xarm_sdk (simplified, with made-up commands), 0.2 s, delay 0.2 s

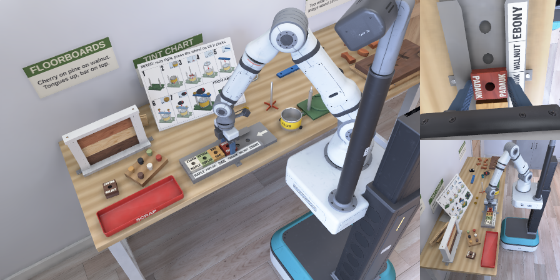R 372 319 39, 0 0 -100, -100 -1 0, 57. Base. Camera -484 747 1119, 63 -26 -73, -48 -87 -10
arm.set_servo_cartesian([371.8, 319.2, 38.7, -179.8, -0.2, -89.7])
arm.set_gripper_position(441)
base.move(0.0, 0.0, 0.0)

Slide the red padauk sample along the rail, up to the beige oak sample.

arm.set_servo_cartesian([371.6, 329.2, 38.4, -179.7, 0.0, -89.7])
arm.set_gripper_position(364)
base.move(-0.1, 0.0, 0.0)
